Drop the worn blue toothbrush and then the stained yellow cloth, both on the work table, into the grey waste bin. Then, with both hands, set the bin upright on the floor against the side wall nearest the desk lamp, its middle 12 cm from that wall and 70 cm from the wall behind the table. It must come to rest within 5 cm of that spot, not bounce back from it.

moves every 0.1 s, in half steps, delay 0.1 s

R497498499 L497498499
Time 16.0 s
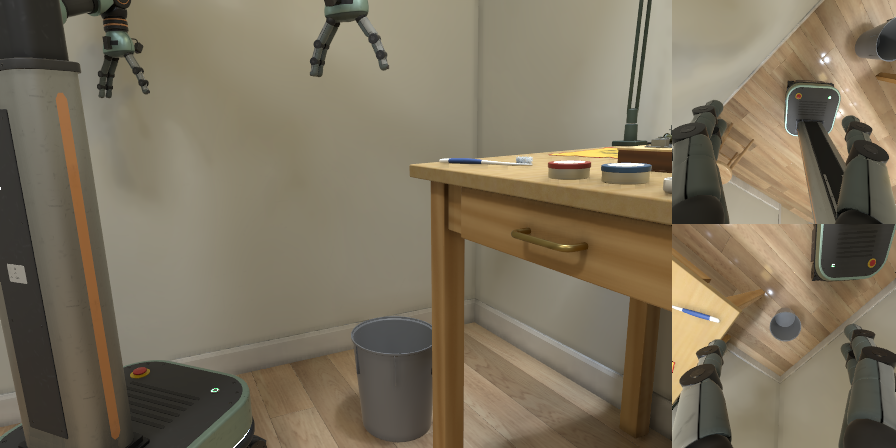C513 R507475505500600500409500542126t500425646i512574647m488574647e507377436 L360475584500600500591500458126t500575645i512426647m488426647e327435515

hold
hold
L497500499
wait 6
R497502499e501502502 L497504499
R497516499e501516502 L497518499e500518500
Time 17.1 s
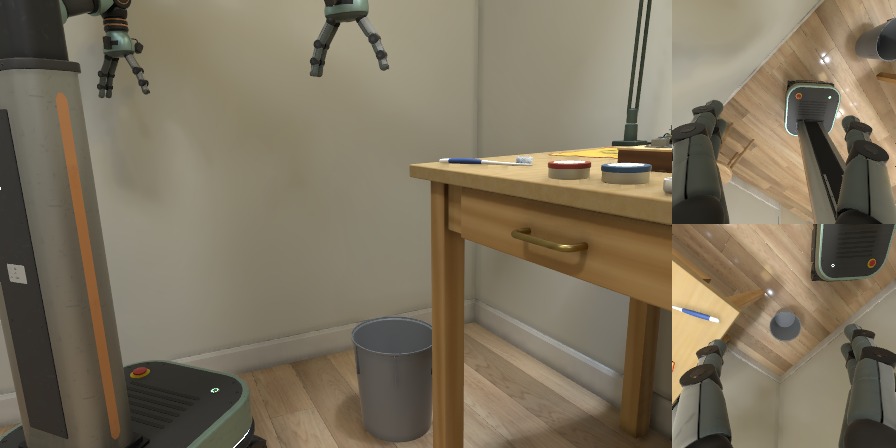C513 R507475505500600500409500542126t500425646i512574647m488574647e507377436 L360475584500600500591500458126t500575645i512426647m488426647e327435515

R497534499e496538497 L497534499e499534498
R497546499e489562492 L497546499e499540498
R497550499e481574489 L499550498e498542496
R497544499e488560495 L499544498e499540498
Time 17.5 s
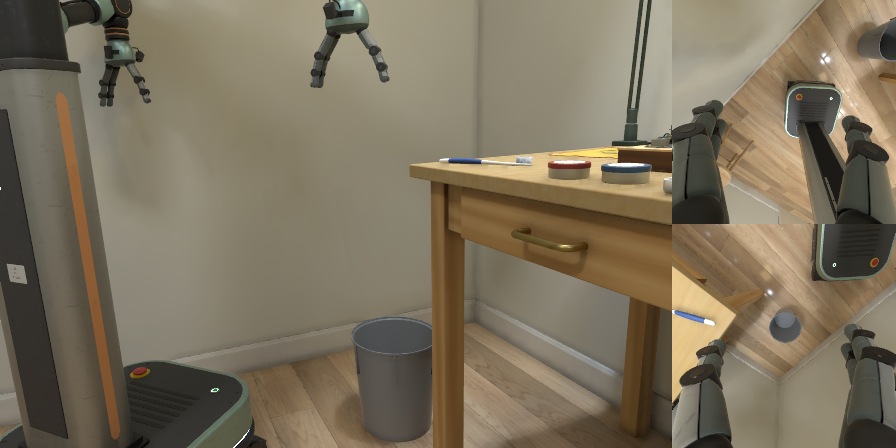C513 R507482505500600500409500542126t500425646i512574647m488574647e505386435 L360482584500600500591500458126t500575645i512426647m488426647e327441514

R498536501e500540500 L497538499e500540500
R497526499e519510511 L497528499e501542502
R497512499e522488513 L498512501e501528502
hold
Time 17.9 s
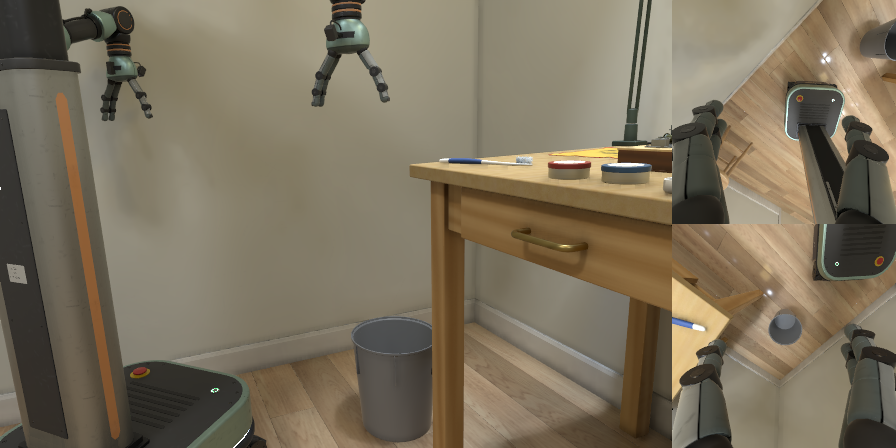C513 R507490505500600500409500542126t500425646i512574647m488574647e505395435 L360490584500600500591500458126t500575645i512426647m488426647e327450514

L497500499
hold
hold
R503500496500504500500t500504500i500496500m500496500
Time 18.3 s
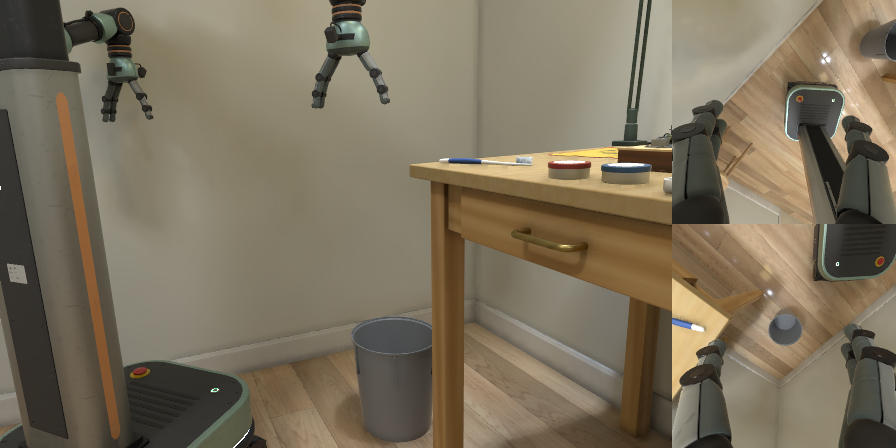C513 R507491505500600500409500542126t500425646i512574647m488574647e507393436 L360491584500600500591500458126t500575645i512426647m488426647e327451515

R511504495500510500500t500512500i500488500m500488500
R518506491498516501500
R523508488498520501500t500510499i500490499m500490499
R528512485498526501500t500507500i500489500m500489500
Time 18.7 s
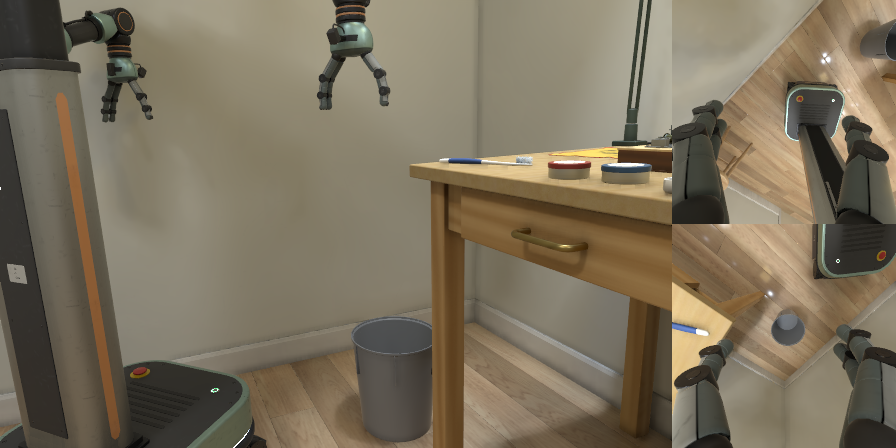C513 R510492504499600499412500548111t500435646i512563647m488563647e507392436 L360491584500600500591500458126t500575645i512426647m488426647e327451514

R534514483498532501500t500506500i500489500m500489500
R537516481498536501500t500506500i500488500m500488500
R540516482496536502500t500506500i500489498m500489498
R537516484498536501500t500507500i500488493m500488493
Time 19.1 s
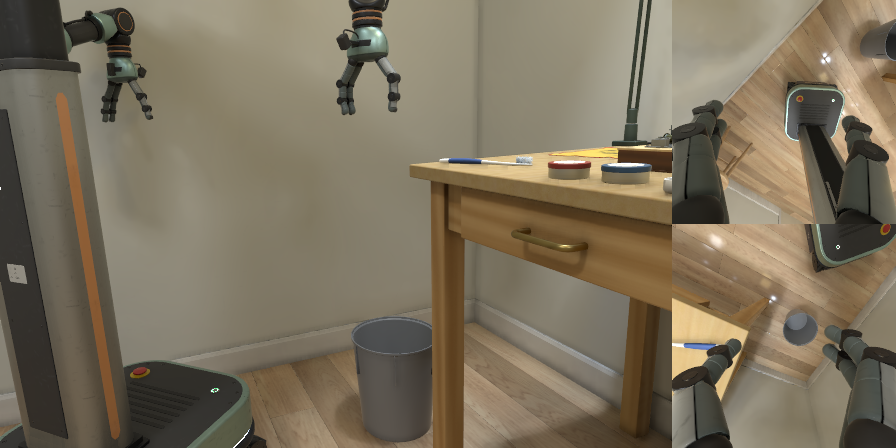C513 R518495501498600498426500567090t500444646i512550647m488550647e507393436 L360491584500600500591500458126t500575645i512426647m488426647e327451515

R536516482497536499500t500508500i500487487m500487487
R535516480497536499500t500509498i500488486m500488486
R536516482499536498500t500509494i500490491m500490491
R535516480499536498500t500509491i500490496m500490496
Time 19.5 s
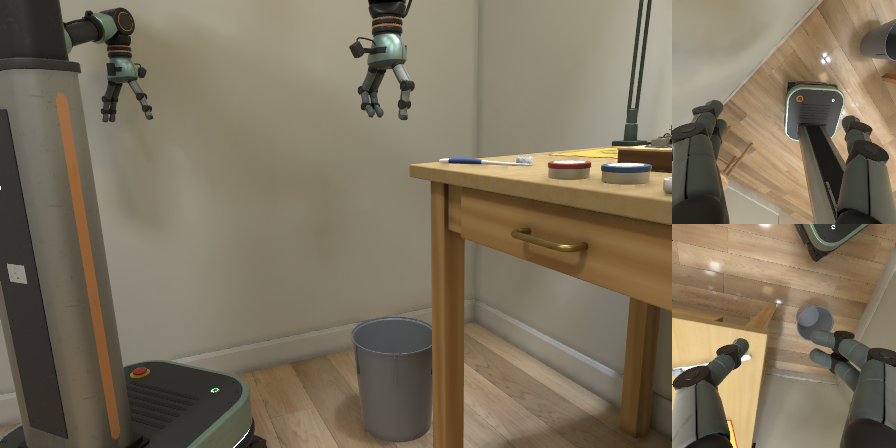C513 R526499497496600497447501585063t500453645i512533635m488533635e505398436 L360491584500600500591500458126t500575645i512426647m488426647e327451515

R536514482499536498500t500510488i500494499m500494499
R535514480499538498500t500511489i500494499m500494499
R533512481501536497500t500509493i500497500m500497500
R533512481501536497500t500507497
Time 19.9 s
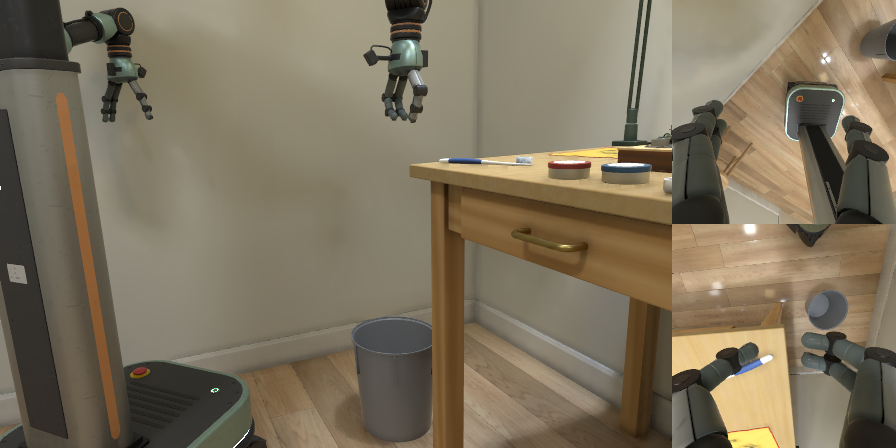C513 R533503493496600497469501595043t500465634i512525631m488525631e503403436 L360491584500600500591500458126t500575645i512426647m488426647e327451515

R533510481501536497500t500506499i500499500m500499500
R533510481501536497500t500505500
R533510481499536498500t500505499i500499499m500499499
R533510481499538498500t500505499i500497499m500497499
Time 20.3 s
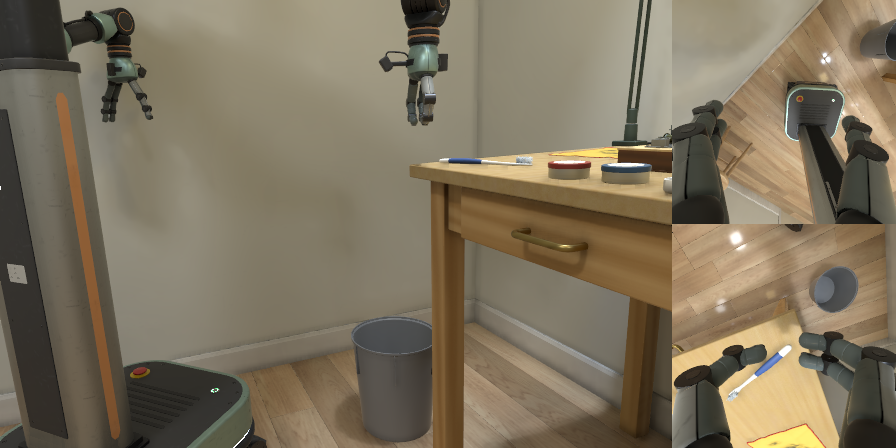C513 R542506489497600499500501600031t500475629i512522631m488522631e502405437 L360491584500600500591500458126t500575645i512426647m488426647e327451515

R533510481501536497500t500499500i500499500m500499500
R533510481501536497500t500499501i500501501m500501501
R533510481501536497500
R533510481501536497500i500501500m500501500
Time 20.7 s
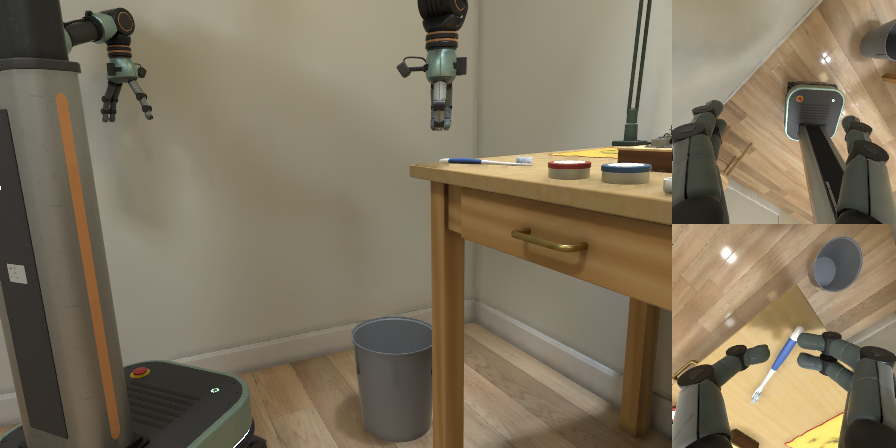C513 R549509485497600500525501597027t500477629i512521630m488521630e501409439 L360491584500600500591500458126t500575645i512426647m488426647e327451515

R533512481501538497500
R527514482498536496500
R525514483498534496500
R520516487499528498500
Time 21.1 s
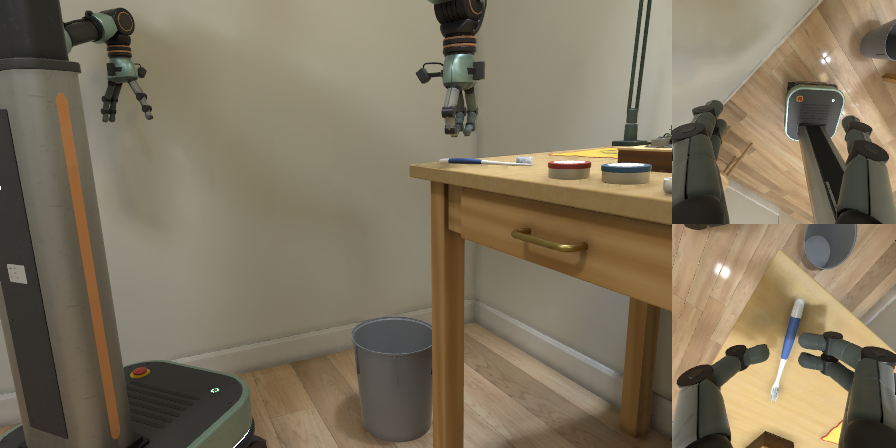C513 R557512481499600500554500584028t500477630i512522630m488522630e500414443 L360491584500600500591500458126t500575645i512426647m488426647e327451515

R515516490501524497500
R510518493501520497500
R506516495499516498500
R501514497500512500500
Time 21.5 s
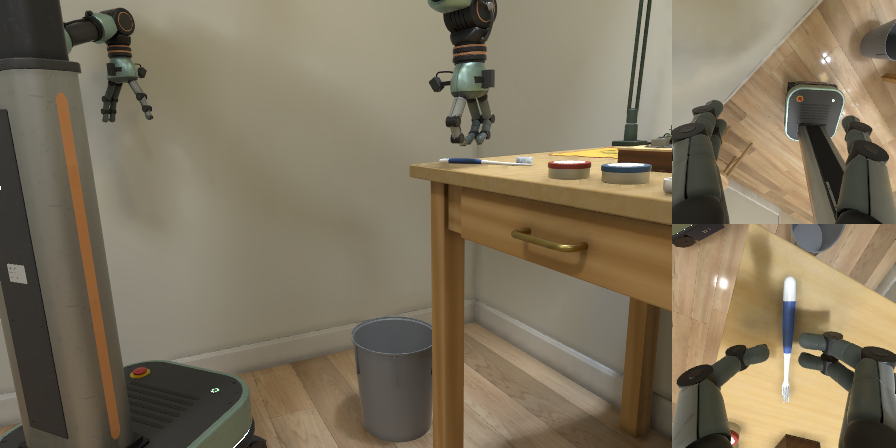C513 R561516478500600501569500572028t500477630i512522630m488522630e499418447 L360491584500600500591500458126t500575645i512426647m488426647e327451515

R499510498499508498500
hold
hold
R499496498500500500500
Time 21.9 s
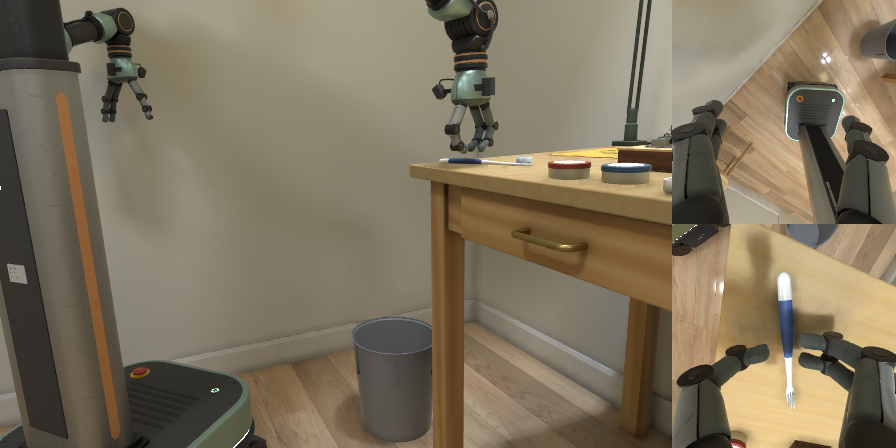C513 R562519478500600500574500568028t500477630i512522630m488522630e499420450 L360491584500600500591500458126t500575645i512426647m488426647e327451515

hold
hold
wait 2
R497496499
R496494497
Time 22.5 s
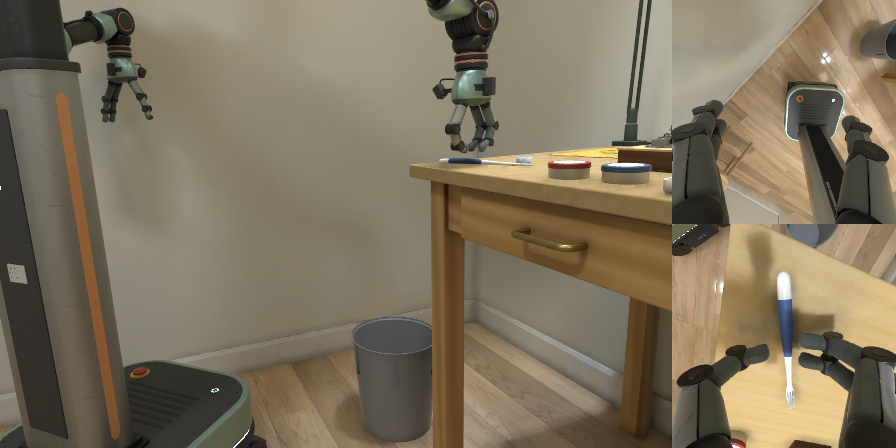C513 R562519478500600500574500568028t500477630i512522630m488522630e499420450 L360491584500600500591500458126t500575645i512426647m488426647e327451515

hold
hold
hold
R496500502
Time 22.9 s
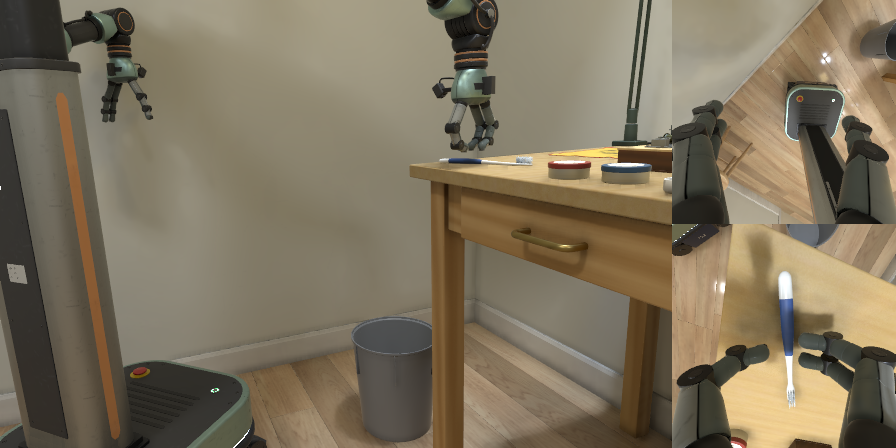C513 R562519478500600500574500568028t500477630i512522630m488522630e499420449 L360491584500600500591500458126t500575645i512426647m488426647e327451515

R496504505
R496506505
R497508504500498500500
R498508505
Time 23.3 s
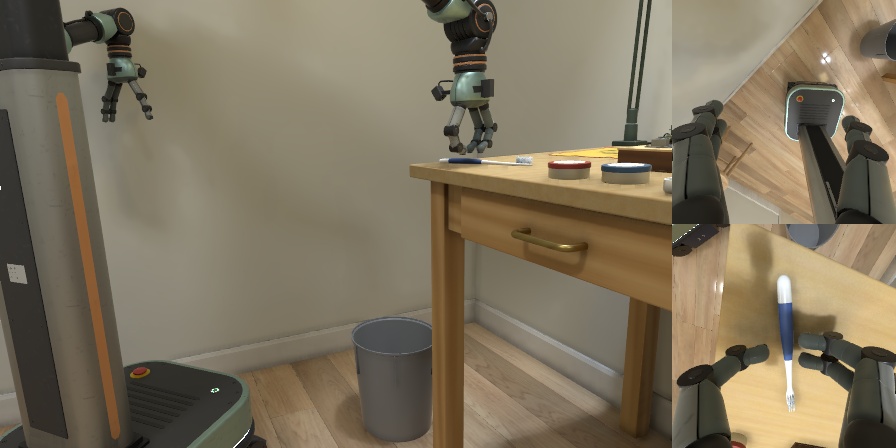C513 R561520479500600500573500568028t500477630i512522630m488522630e499421450 L360491584500600500591500458126t500575645i512426647m488426647e327451515

R498508505
R498508501
R499508498
R497508499
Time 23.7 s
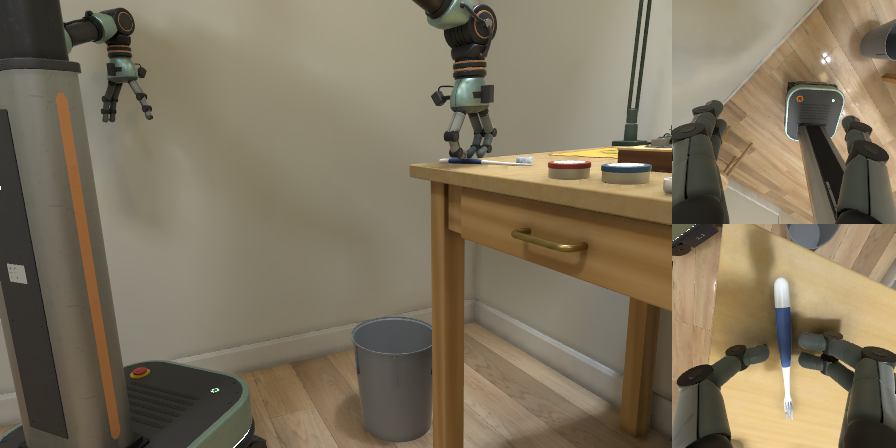C513 R562523480500600500573500568028t500477630i512522630m488522630e498423454 L360491584500600500591500458126t500575645i512426647m488426647e327451515

R497508499
R497508499
R497508499
R498508501
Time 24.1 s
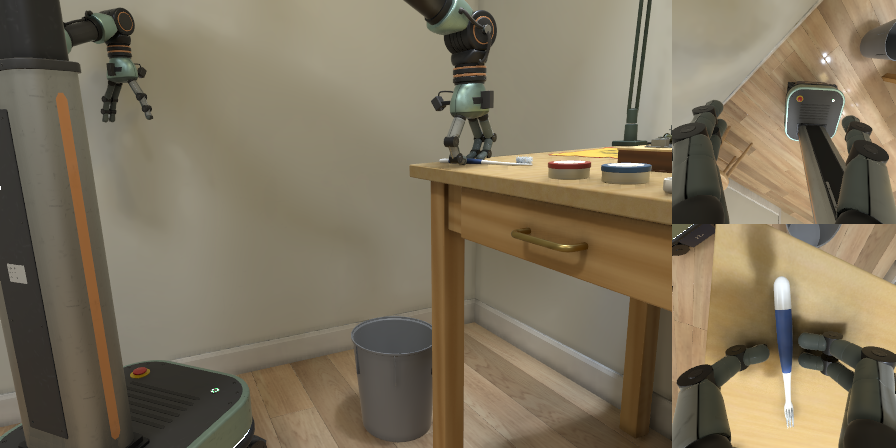C513 R561525480500600500573500568028t500477629i512522630m488522630e498424456 L360491584500600500591500458126t500575645i512426647m488426647e327451515

R497496499
R497496499
hold
hold
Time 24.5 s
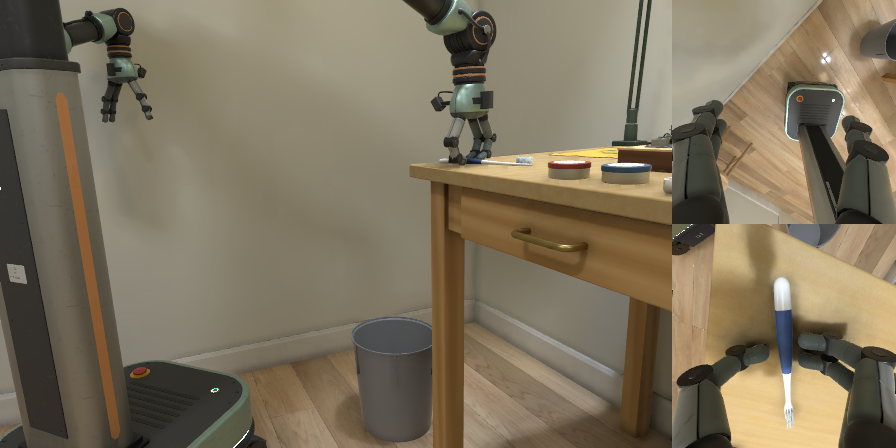C513 R561525480500600500573500568028t500477629i512522630m488522630e498424456 L360491584500600500591500458126t500575645i512426647m488426647e327451514

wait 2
Rt500505500i500495500m500495500
hold
Rt500505500
Rt500503500i500495500m500495500
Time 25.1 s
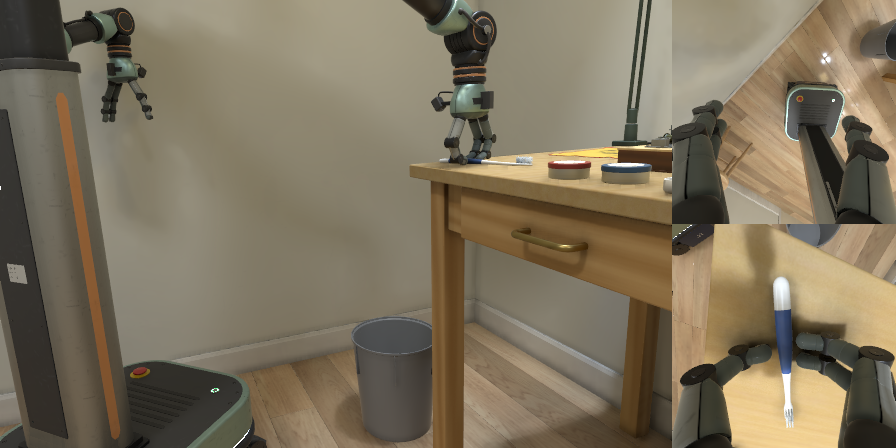C513 R561525480500600500573500568022t500480629i512519630m488519630e498424456 L360491584500600500591500458126t500575645i512426647m488426647e327451515

Rt500502500i500495500m500495500
Rt500503500
Rt500503500i500495500m500495500
Rt500501500i500498500m500495500
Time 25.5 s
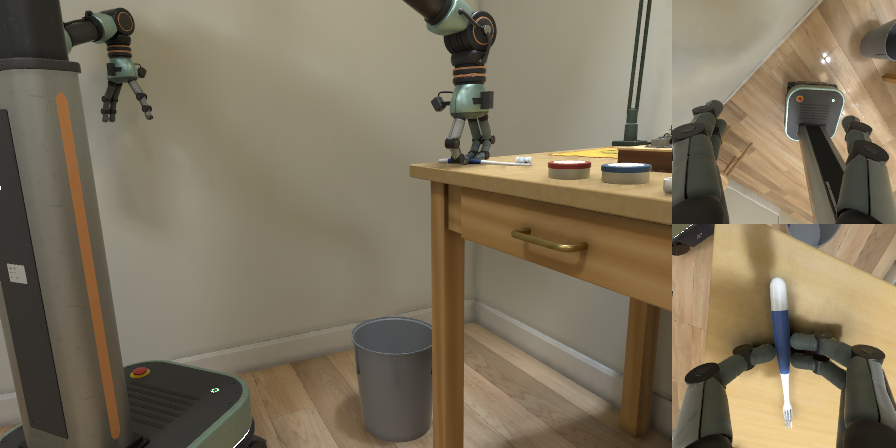C513 R561525480500600500573500568013t500483629i512514630m488513630e498424456 L360491584500600500591500458126t500575645i512426647m488426647e327451515

Rt500499500i500499500m500501500
R497500499t500502498i500499499m500500499
Rt500504497i500497498m500498498
Rt500505497m500497498
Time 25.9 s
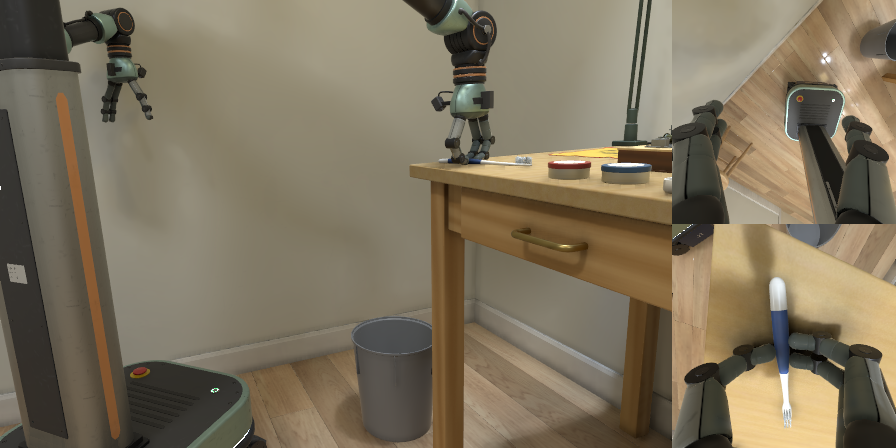C513 R562525480500600500573500568012t500484629i512513631m488512630e498424457 L360491584500600500591500458126t500575645i512426647m488426647e327451514

Rt500504498
Rt500504499i500496499m500496499
R497500499
Rt500504499
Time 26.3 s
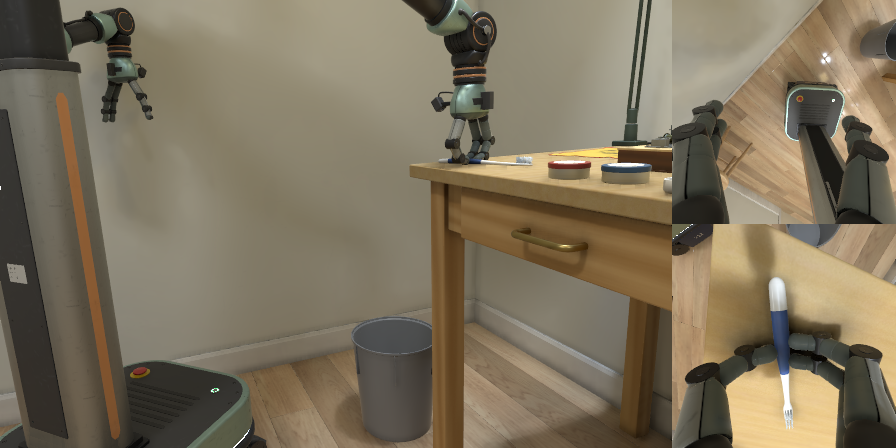C513 R562525480500600500573500568010t500485629i512512630m488512630e498424457 L360491584500600500591500458126t500575645i512426647m488426647e327451515

Rt500505498
hold
hold
hold
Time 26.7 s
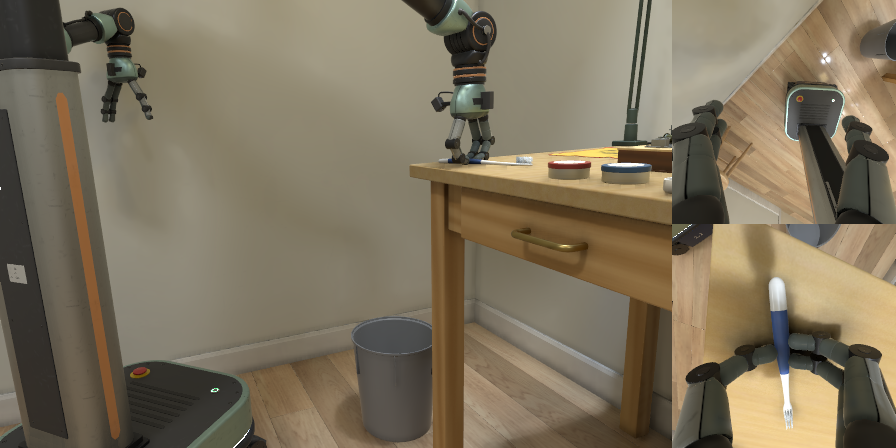C513 R562525480500600500573500568010t500485629i512512630m488511630e498424457 L360491584500600500591500458126t500575645i512426647m488426647e327451515

R497486499
R496470502500498500500
R496452509501496497500
R491440522504496498500
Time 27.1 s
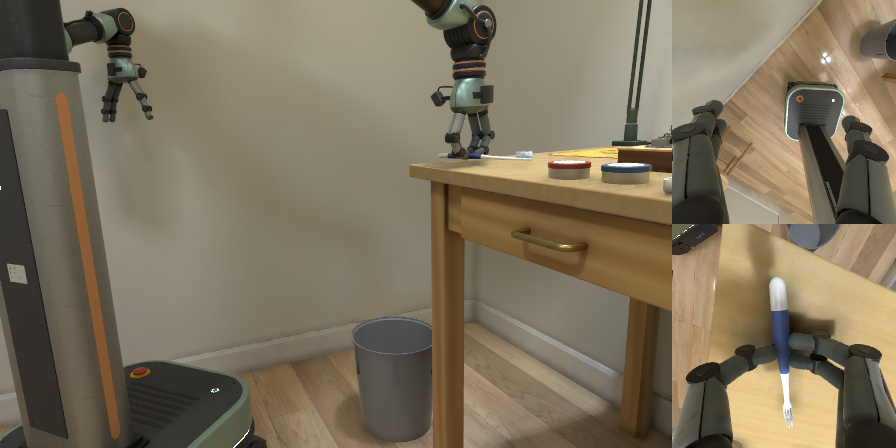C513 R561521480500600500572500569010t500485629i512512631m488512630e498423454 L360491584500600500591500458126t500575645i512426647m488426647e327451515

R482440548504494498500
R474450572504492498500
R469466592504490498500
R466484601504490500500t500504498i500495497
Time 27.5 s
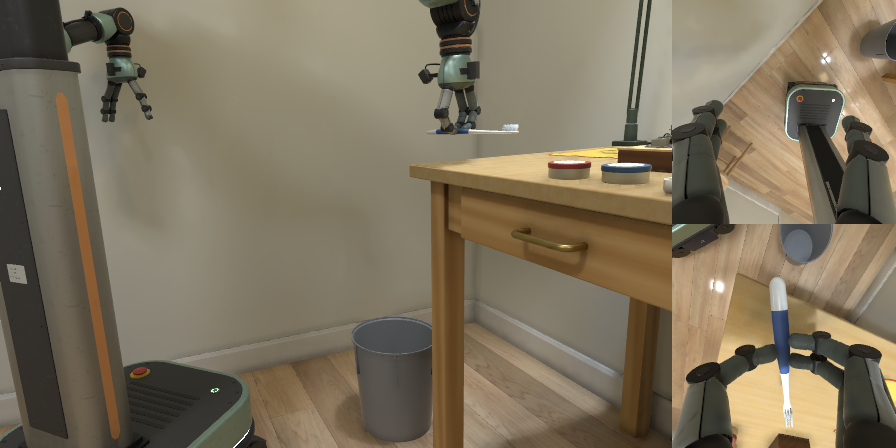C513 R557510492502600502569497573010t500485629i512512631m488512631e500417446 L360491584500600500591500458126t500575645i512426647m488426647e327451515

R466498601505492502500
R464504601507492501500
R462510601509490500500
R461514599510490502500
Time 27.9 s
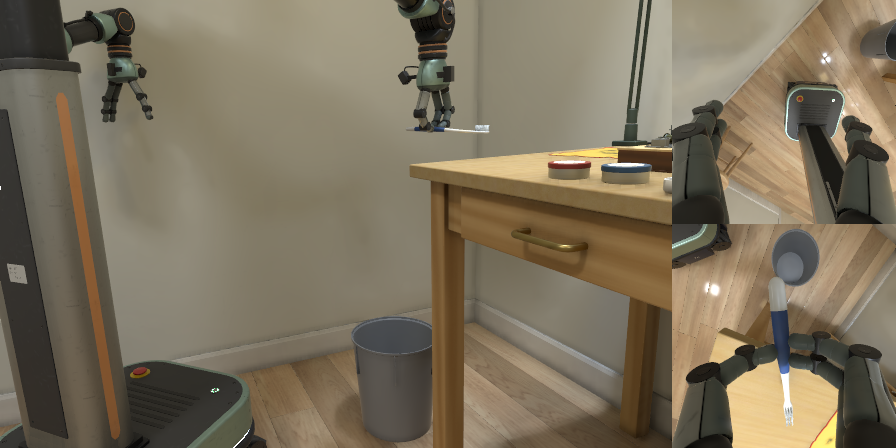C513 R550510515501600507564494577010t500485629i512512630m488512631e496426456 L360491584500600500591500458126t500575645i512426647m488426647e327451515

R457518596513492504500
R455524593516494505500
R457532587516496505500
R454538586520496508500
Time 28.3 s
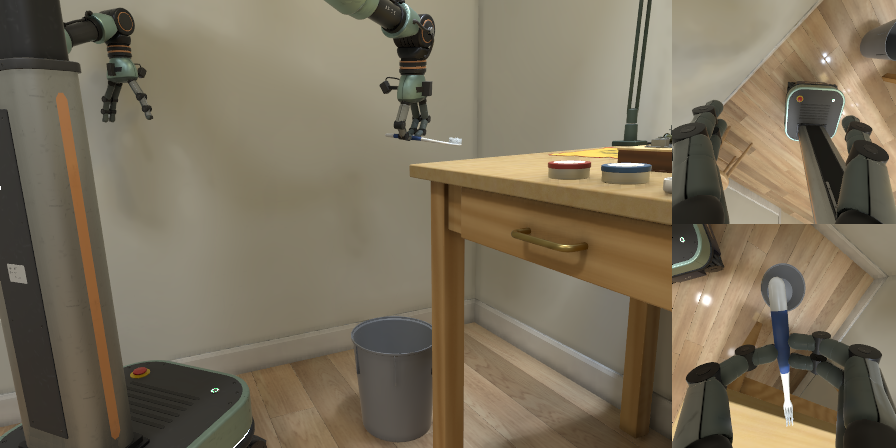C513 R541516536497598517559488579010t500485629i512512630m488512631e491434470 L360491584500600500591500458126t500575645i512426647m488426647e327451514

R455544579520496508500
R457548574520498508500
R462544562520500508500t500504499m500495497
R466540551517500507500
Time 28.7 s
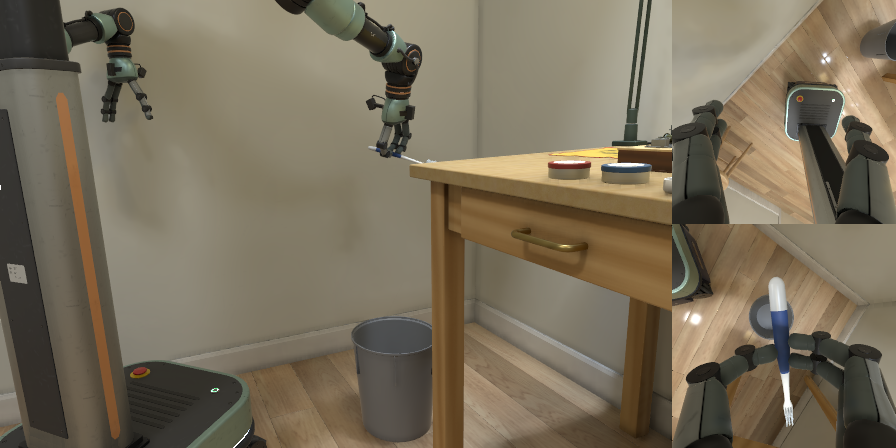C513 R532526554490595531559480578010t500485629i512512630m488512630e486437484 L360491584500600500591500458126t500575645i512426647m488426647e327451514

R474534541512502505500
R480524531509502504500
R485516519508500503500
R489508510t500505497i500497499m500497499
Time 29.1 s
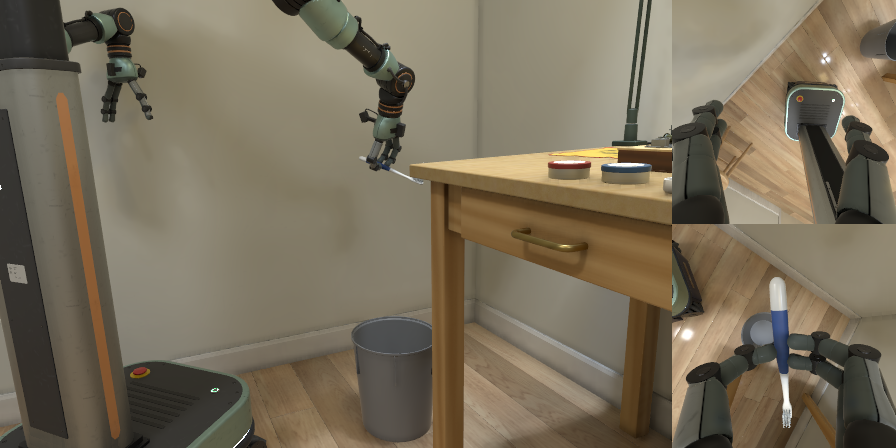C513 R527532562487591539560477576010t500484630i512511630m488511630e484436496 L360491584500600500591500458126t500575645i512426647m488426647e327451514

R496502505
hold
hold
hold
R499498498 L497500499
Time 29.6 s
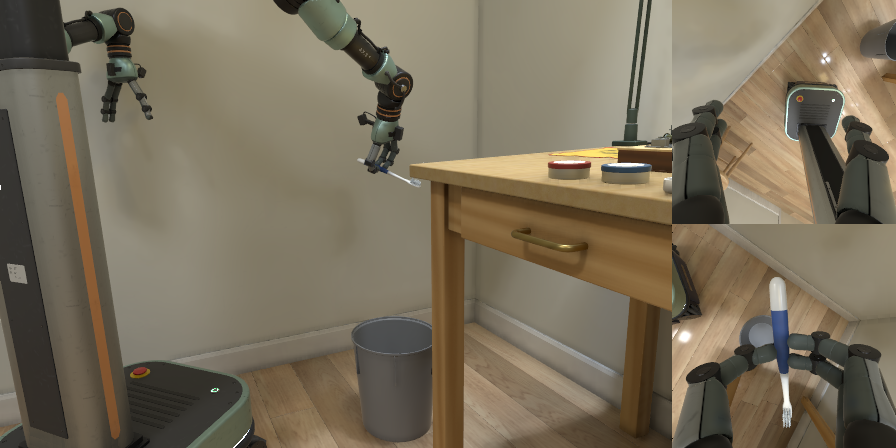C513 R526534564486591540560475576010t500484630i512511630m488511630e484435499 L360491584500600500591500458126t500575645i512426647m488426647e327451514

R499502498e501506502 L497504499
R497508499e500514500 L499512498e501514502
R498516496e500520500 L499518498e503520501
R499522498e501524502 L499524498e501526502
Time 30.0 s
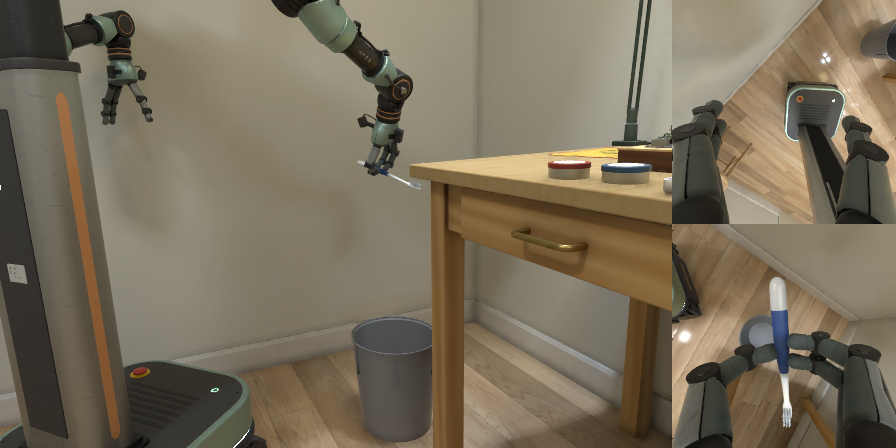C513 R526536564486591540560475576010t500484630i512511630m488511630e484436499 L360493584500600500591500458126t500575645i512426647m488426647e327453514

R500530500e501532502 L499530498e501534502
R498534501e501538502 L497536499e501540502
R497538499e501536506 L497540499e501540502
R497546499e505530518 L497548499e500540500
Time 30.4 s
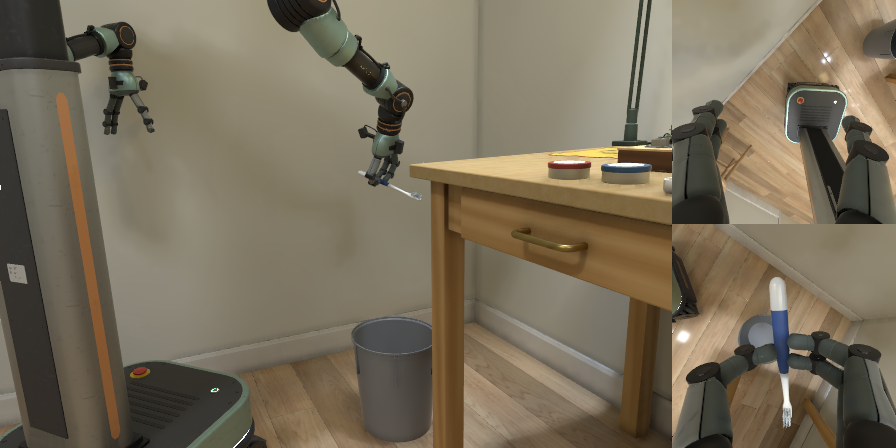C513 R526543564486591540560475576010t500484630i512511630m488511630e484443499 L360501584500600500591500458126t500575645i512426647m488426647e327459514

R499548498e507524526 L499548498e500540500
R499542498e504534512 L500542500e500540500
R497538499e500538504 L500540500e501542502
R497538499e500538504 L497538499e501540502
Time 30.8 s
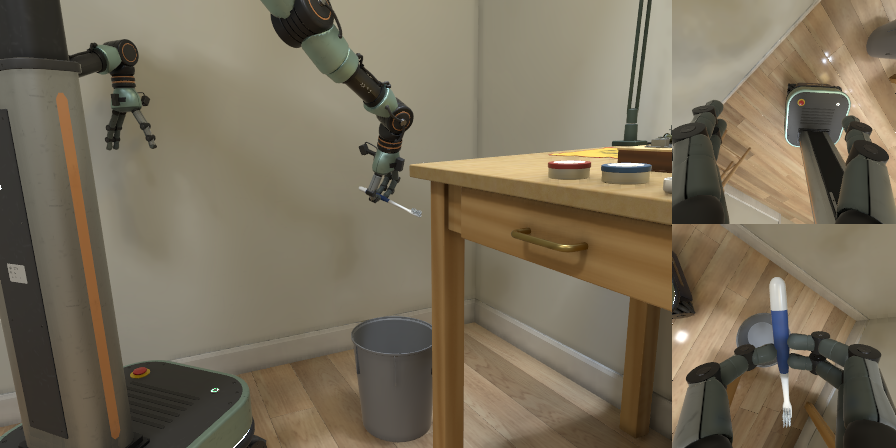C513 R526554564486590540560475576010t500484630i512511630m488511630e485450502 L360511584500600500591500458126t500575645i512426647m488426647e327468514

R497538499e501540502 L497540499e501542502
R499538498t500506496i500497499e500542500 L497540499e501542502
R499538498e502540504 L499540498e501542502
R499536498e500542500 L499538498e501540502
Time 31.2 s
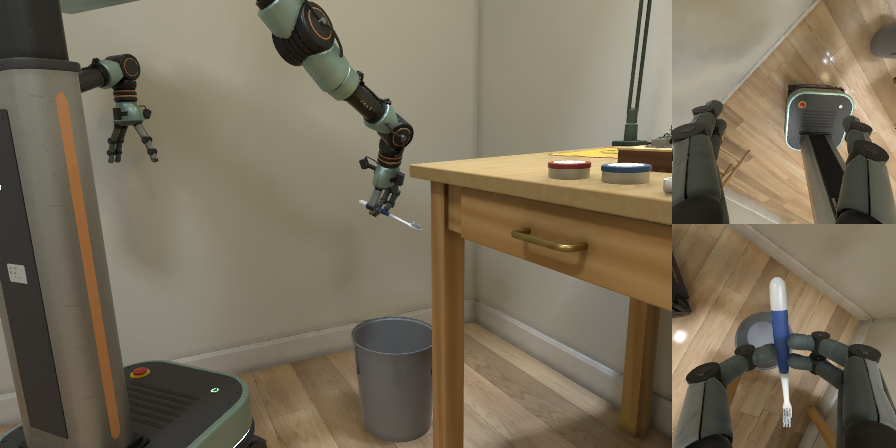C513 R526563564486591540560475576010t500485630i512511630m488511630e485459502 L360520584500600500591500458126t500575645i512426647m488426647e327477514

R498534501e497544495 L499536498e501540502
R499538498e500542500 L497538499e501542502
R499542498e501540506 L497542499e501544502
R498538501e500542500 L498540501e501542502
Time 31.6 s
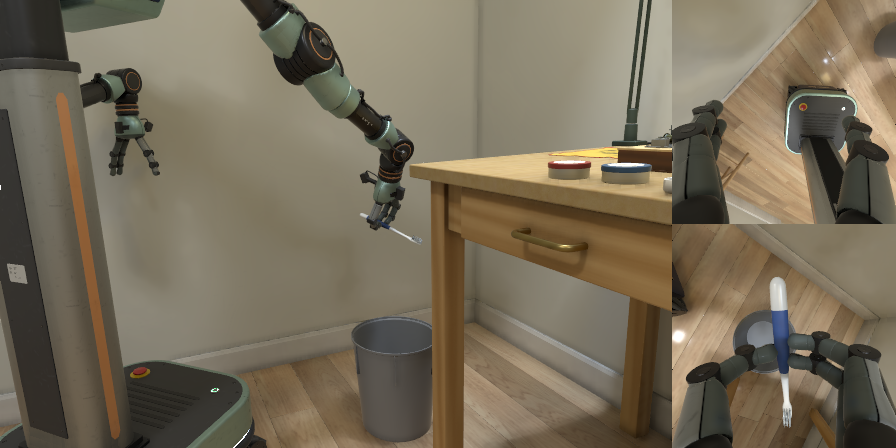C513 R526572564486591540560475576009t500485630i512512630m488511630e485468502 L360529584500600500591500458126t500575645i512426647m488426647e327486514

R497540499e499540503 L500542500e501542502
R496540497e502540504 L499542498e501542502
R499538498e500540500 L499540498e500542500
R499536498e498544496 L497538499e501542502
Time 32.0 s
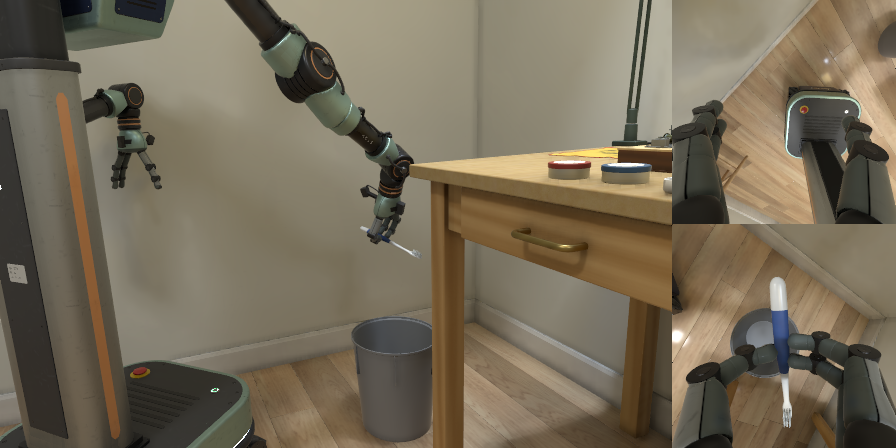C513 R526581564486591540560475576009t500485630i512512630m488511630e485477502 L360538584500600500591500458126t500575645i512426647m488426647e327495514

R499538498e502538504 L497540499e501540502
R497538499e501536506 L499540498e501540502
R498536501e500538504 L499538498e501540502
R500536500e499542498 L499538498e501540502
